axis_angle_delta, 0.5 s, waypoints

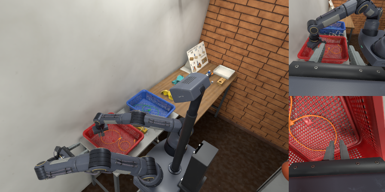R 585 122 884, 12 -5 -99, 38 93 0, 13. L 402 383 1173, 4 -97 -26, -100 -3 -3, 60. Base. Camera -246 674 2157, 46 -60 -66, -76 -65 6

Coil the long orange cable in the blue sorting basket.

right position: 0.9 -0.6 -6.4; rotation: 0.67 -0.74 -0.07 0.3
left position: 0.0 0.0 0.0
base: 0.0 0.0 0.0
